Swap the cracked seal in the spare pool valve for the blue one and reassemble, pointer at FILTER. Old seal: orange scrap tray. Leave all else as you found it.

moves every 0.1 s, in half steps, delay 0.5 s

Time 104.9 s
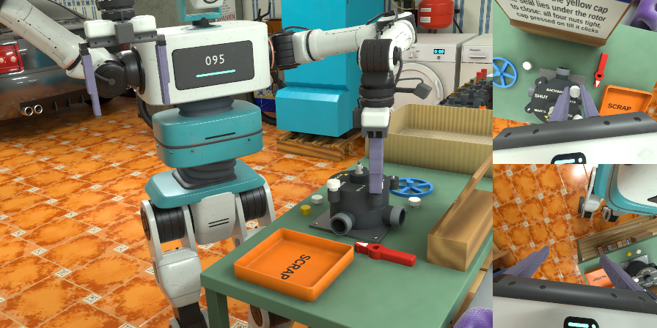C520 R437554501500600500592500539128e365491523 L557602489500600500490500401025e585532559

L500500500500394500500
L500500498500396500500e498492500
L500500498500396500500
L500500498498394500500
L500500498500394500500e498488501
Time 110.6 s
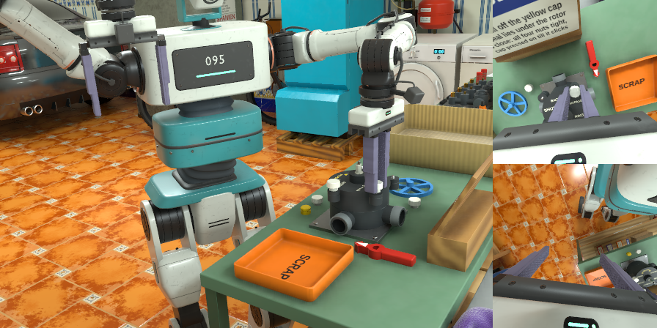C520 R436554501500600500592500539128e365491523 L556602489500600500443500418025e585533559

L500500500500394500500e498492500
L500500500500394500500
L500500500500396500500e498488501
L500500500500396502500
L500500500500396502500
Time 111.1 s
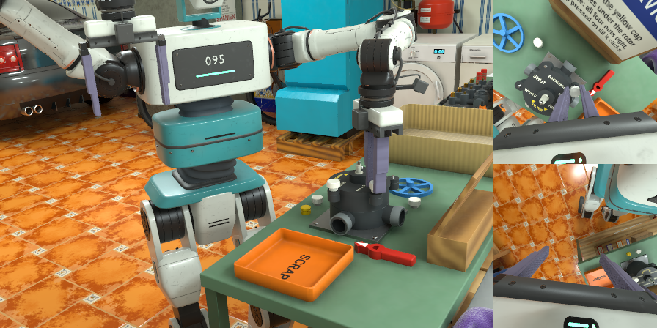C520 R436554501500600500592500539128e365491523 L556602489500600500538500407025e585531559

L500500500500396500500e498492500
L500500500500394502500
L500498500500394502500e498488501
L500498500500396500500
L500498500500396500500
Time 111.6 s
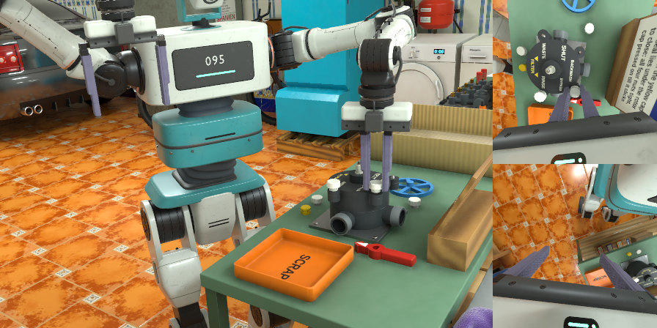C520 R436554501500600500592500539128e365491523 L556602489500600500598500482025e584529559

L500496500500394502500e498488501
L500496500500394502500
L500494500500396500500
L500494500500396500500e497486503
L500492500498396500500
